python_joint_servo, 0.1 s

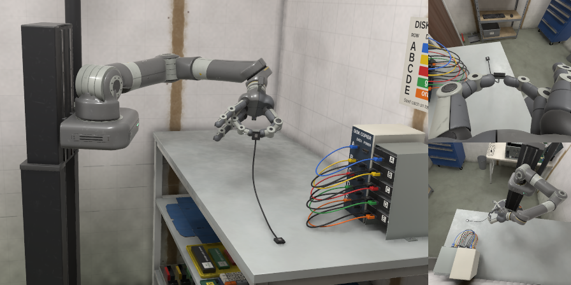R joints -68 88 -95 110 20 70 130, 549 -122 233, -3 -83 -55, -100 1 4, 16, tips 0 -21 159, 30 112 167, 0 18 160, -30 112 167. Torso joints 774. Base. Camera 432 -1663 613, 0 97 -26, 100 1 5
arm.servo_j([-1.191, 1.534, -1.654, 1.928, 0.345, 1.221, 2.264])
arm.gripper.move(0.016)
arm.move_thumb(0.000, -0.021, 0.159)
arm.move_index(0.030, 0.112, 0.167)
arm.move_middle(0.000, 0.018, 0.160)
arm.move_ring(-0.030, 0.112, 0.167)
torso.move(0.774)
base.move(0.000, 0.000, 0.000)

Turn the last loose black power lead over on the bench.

arm.servo_j([-1.208, 1.633, -1.608, 1.851, 0.307, 1.336, 2.362])
arm.gripper.move(0.002)
arm.move_thumb(0.000, -0.019, 0.158)
arm.move_middle(0.000, 0.014, 0.158)
arm.move_ring(-0.030, 0.112, 0.166)
